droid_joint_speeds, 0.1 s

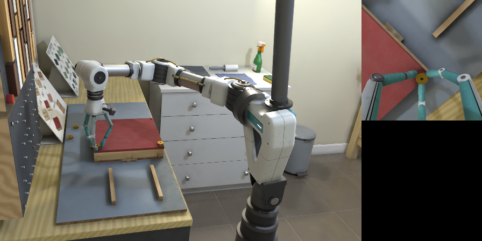R joints 100 53 -82 83 -90 99 -165, 608 -291 83, 0 0 -100, 96 27 0, 21, tips 0 -17 199, 15 9 200, -14 8 200. Torso joints 242. Base. Camera 625 943 784, -25 -87 -43, -97 24 7

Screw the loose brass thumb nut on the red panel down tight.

[-0.01, 0.00, 0.01, -0.01, 0.00, 0.00, 0.95, 0.97, 0.000, 0.000, 0.000, 0.000, 0.000, 0.000, 0.000, 0.000, 0.000, 0.000, 0.000, 0.000, 0.00]
